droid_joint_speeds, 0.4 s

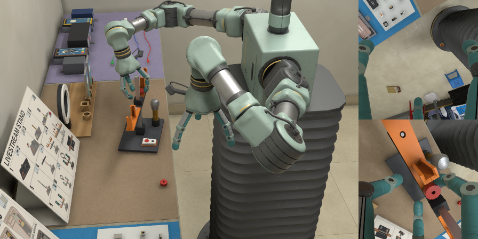R joints 81 42 -80 91 -124 121 75, 486 -222 972, -23 12 -97, -38 90 20, 56, tips 0 -36 147, 31 18 147, -31 18 147. L joints 120 73 -81 127 -119 149 -89, 303 349 1189, 0 0 -100, 0 -100 0, 142, tips 0 82 147, 71 -41 147, -71 -41 147. Torso joints 405. Base. Camera 433 1345 1959, -6 -81 -59, -100 8 -1

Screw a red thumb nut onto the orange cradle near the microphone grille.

[0.02, -0.12, -0.02, -0.11, -0.01, 0.00, 0.01, 0.61, 0.000, 0.000, 0.000, 0.000, 0.000, 0.000, 0.000, 0.000, 0.000, 0.00, 0.00, 0.00, 0.00, 0.00, 0.00, 0.00, 0.00, 0.000, 0.000, 0.000, 0.000, 0.000, 0.000, 0.000, 0.000, 0.000, 0.000, 0.000, 0.000, 0.000]
